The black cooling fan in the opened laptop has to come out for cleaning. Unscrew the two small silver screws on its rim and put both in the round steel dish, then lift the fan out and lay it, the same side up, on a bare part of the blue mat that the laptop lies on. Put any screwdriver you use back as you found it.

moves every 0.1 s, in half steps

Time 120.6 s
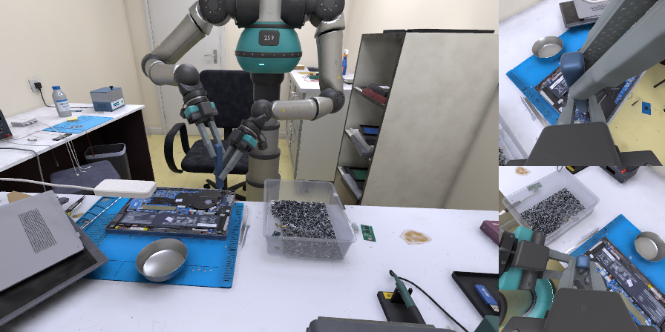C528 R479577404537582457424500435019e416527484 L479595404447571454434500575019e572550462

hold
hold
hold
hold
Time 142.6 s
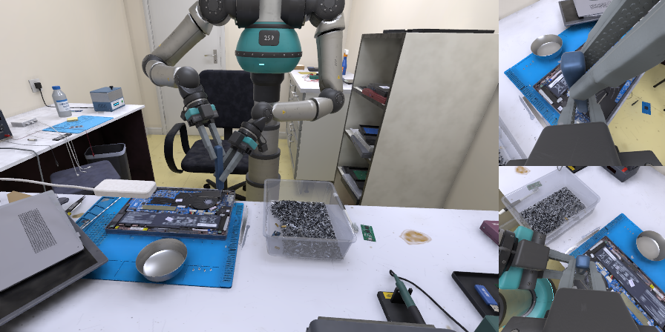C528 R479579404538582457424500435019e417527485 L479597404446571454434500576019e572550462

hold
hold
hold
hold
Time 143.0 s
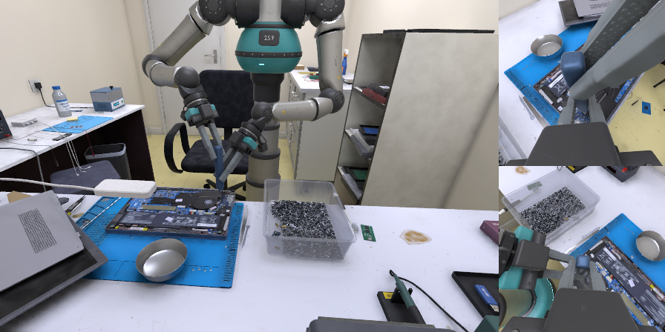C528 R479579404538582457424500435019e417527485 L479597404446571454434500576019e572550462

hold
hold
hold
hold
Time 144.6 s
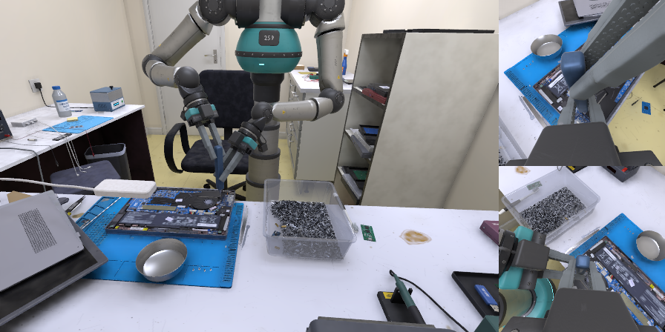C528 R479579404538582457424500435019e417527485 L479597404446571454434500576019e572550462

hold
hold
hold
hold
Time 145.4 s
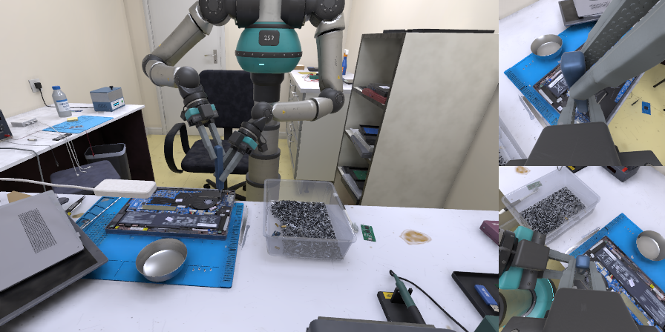C528 R479579404538582457424500435019e417527485 L479597404446571454434500576019e572550462

hold
R498504500 L500504500
hold
L500506502
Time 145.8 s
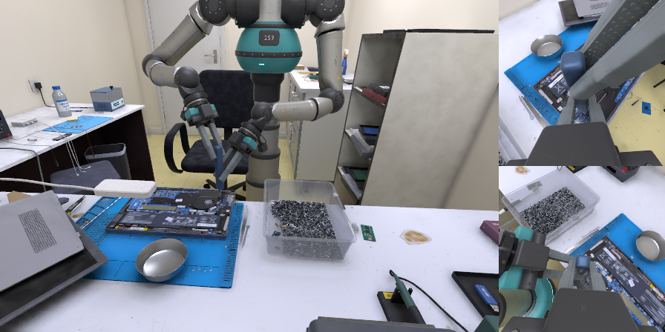C528 R479579404538582457424500434019e417527485 L479597404446571454434500576019e571550462

hold
hold
hold
hold
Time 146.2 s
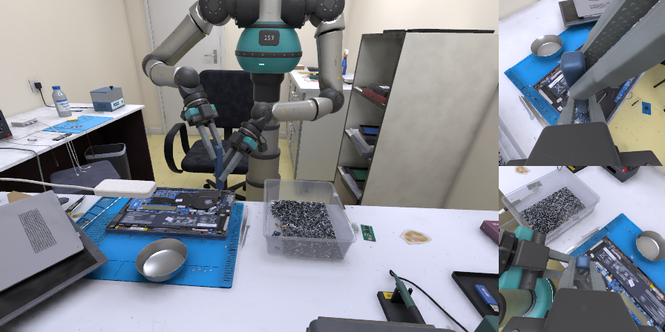C528 R479579404538582457424500434019e416527485 L479597404446570453434500575019e571550463

hold
hold
hold
hold
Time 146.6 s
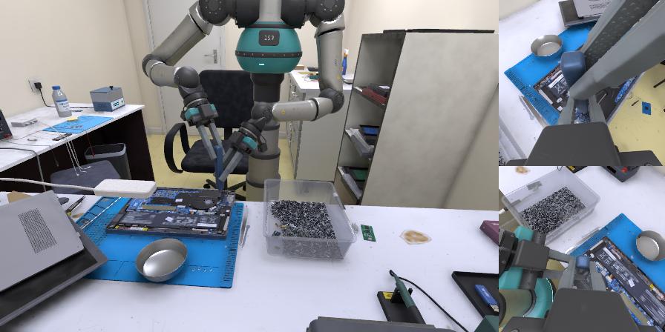C528 R479579404538582457424500434019e416527485 L479597404446570453434500575019e571550463

hold
hold
hold
R500506502
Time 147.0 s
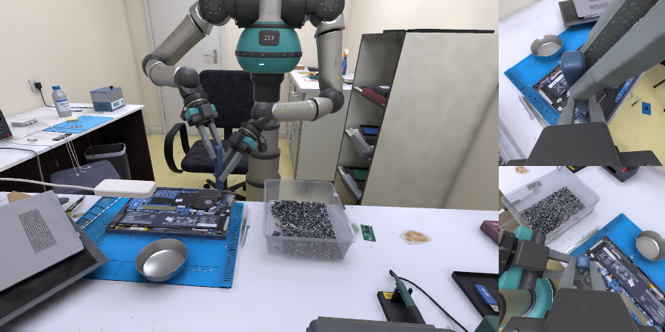C528 R479579404537582457424500434019e416527485 L479597404446570453434500576019e571550463

R500508502 L502508501
hold
hold
hold
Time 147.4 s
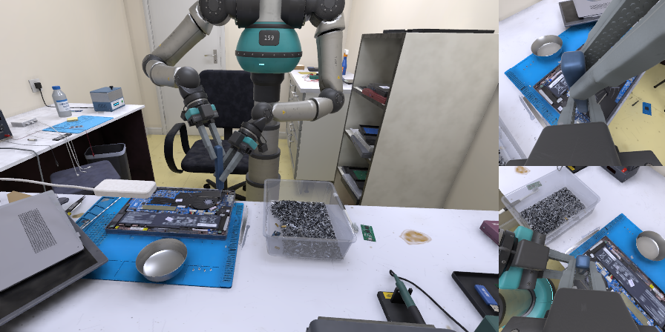C528 R479579404537582456424500435019e417527485 L479597404446570453434500576019e572550463

hold
hold
hold
hold
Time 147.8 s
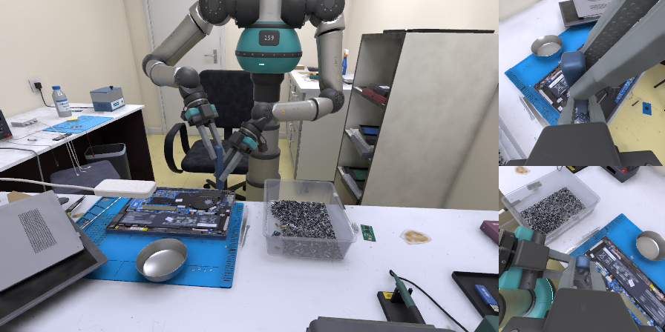C528 R479579404538582456424500435019e416527485 L479597404446570453434500576019e572550463

hold
hold
hold
R500510502 L501510504
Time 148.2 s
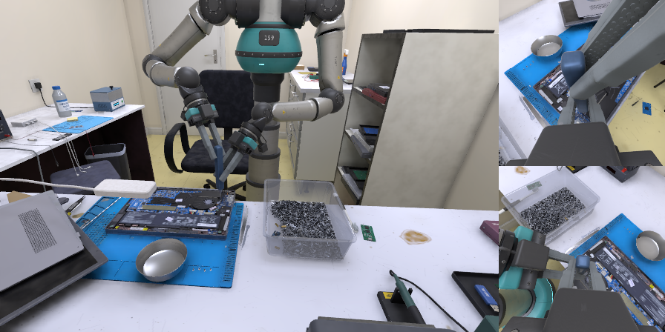C528 R479579404538582456424500435019e417527485 L479597404446570453435500576019e572550463

R501512504 L501512504
hold
hold
hold
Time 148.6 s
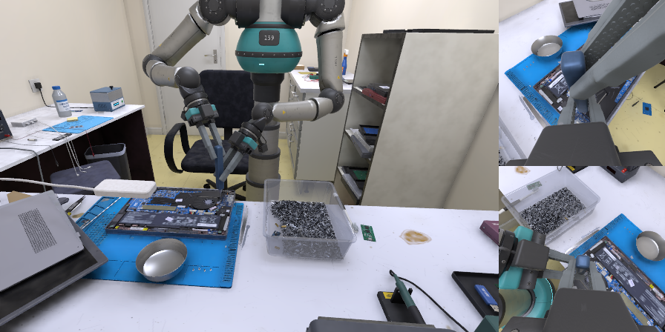C528 R479579404537582456424499435019e417527485 L479597405446570453434500575019e572550463

hold
hold
hold
hold
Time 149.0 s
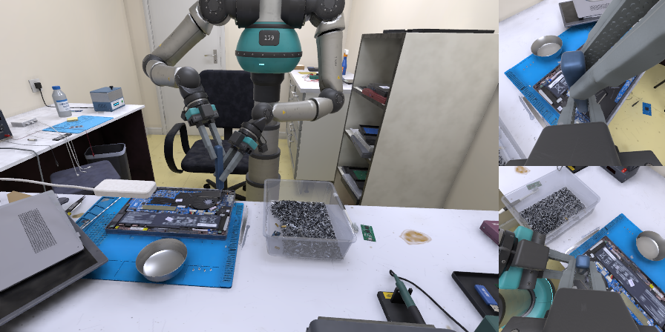C528 R479579405537582456424499435019e416527485 L479597405446570453434500576019e572550463

hold
hold
hold
hold
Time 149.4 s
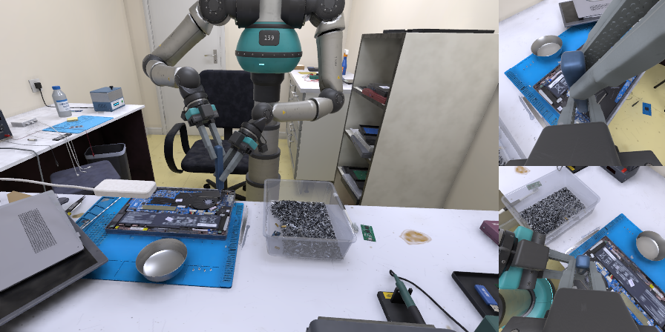C528 R479579404537582456424499435019e417527485 L479597405446570453434500576019e572550463

hold
hold
hold
hold
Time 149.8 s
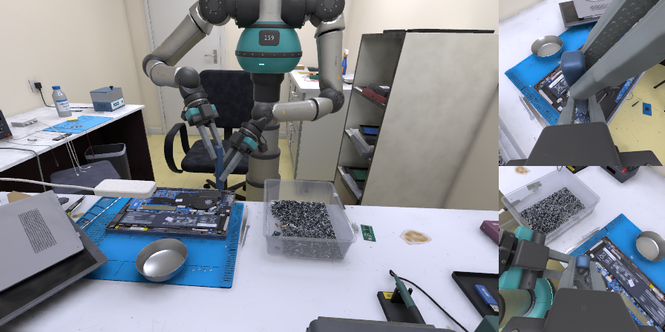C528 R479579404537582456424499435019e417527485 L479597405446570453434500575019e572550463

hold
hold
hold
hold
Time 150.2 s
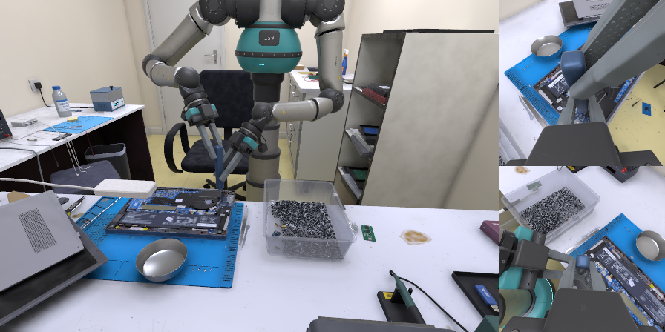C528 R479579404537582456424499435019e417527485 L479597405446570453434500576019e572550463

hold
hold
hold
hold
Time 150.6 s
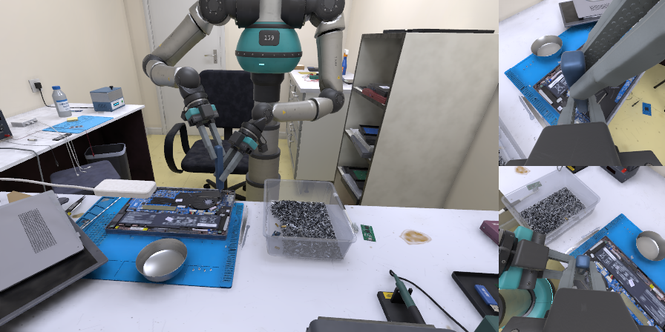C528 R479579404537582456424499435019e416527485 L479597405446570453434500575019e572550463

hold
hold
hold
hold
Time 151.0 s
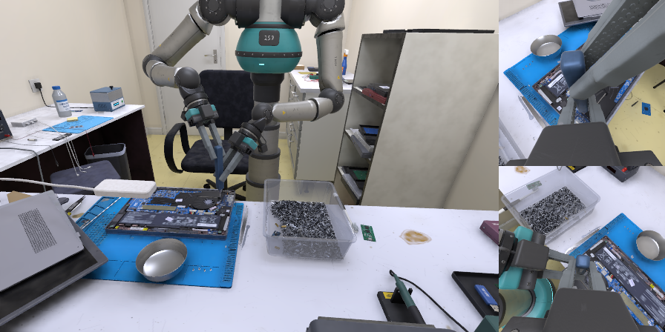C528 R479579405537582456424500435019e417527485 L479597405446570453434500575019e572550463

hold
hold
hold
hold
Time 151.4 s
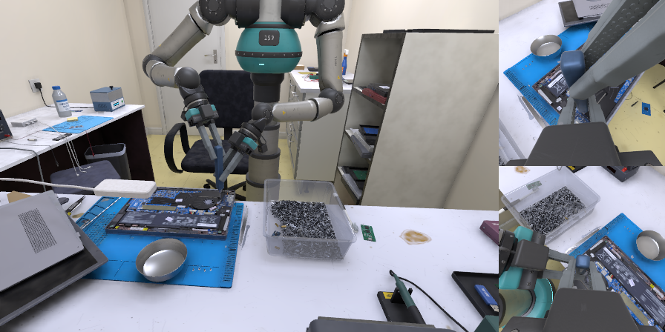C528 R479579405537582456424499435019e417527485 L479597405446570453434500575019e572550463

hold
hold
hold
hold
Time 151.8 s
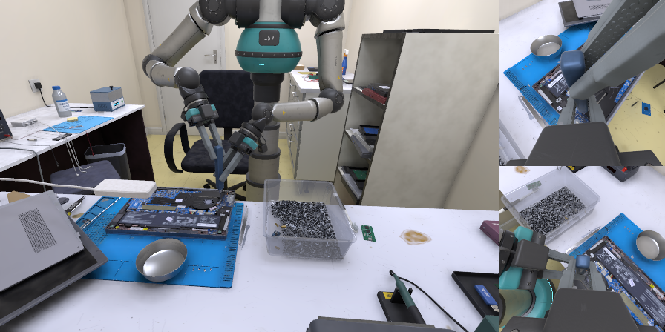C528 R479579405537582456424499435019e417527485 L479597405446570453434500575019e572550463

hold
hold
hold
hold
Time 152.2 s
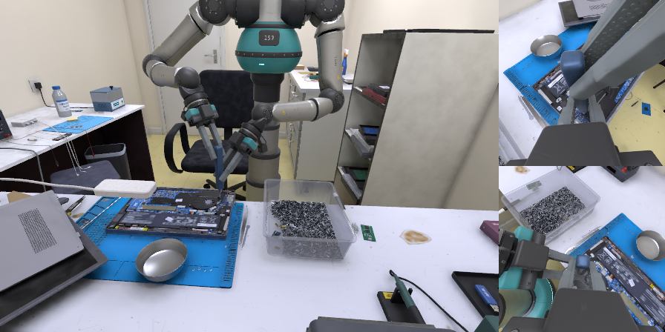C528 R479579405537582456424499435019e417527485 L479597405446570453434500575019e572550463

hold
hold
hold
hold
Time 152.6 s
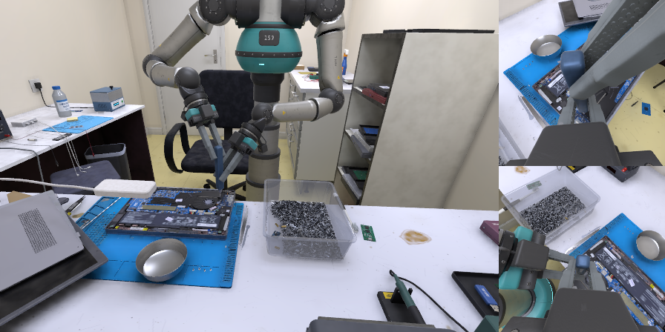C528 R479579405537582456424499435019e417527485 L479597405446570453434500575019e572550463

hold
hold
L502510501
hold
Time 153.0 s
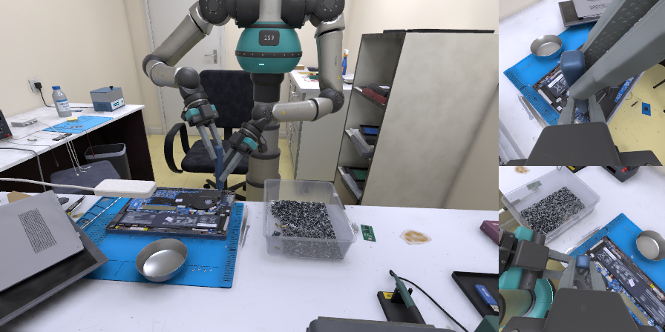C528 R479579404537582456424499435019e417527485 L479597405446570453434500575019e572550463

hold
hold
hold
hold
